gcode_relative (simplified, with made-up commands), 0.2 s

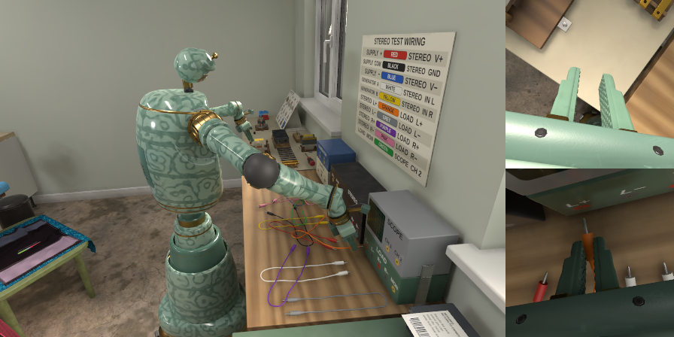R 422 -575 44, 37 -16 -91, -39 -92 0, 10. L 465 316 175, 40 2 -91, 1 -100 -2, 23. Base. Camera -194 -1170 707, 37 84 -41, 90 -43 -7

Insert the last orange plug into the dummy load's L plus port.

T1 G91 G1 X7.2 Y-4.7 Z-0.3 A0.0 B0.0 C0.0 S0.0
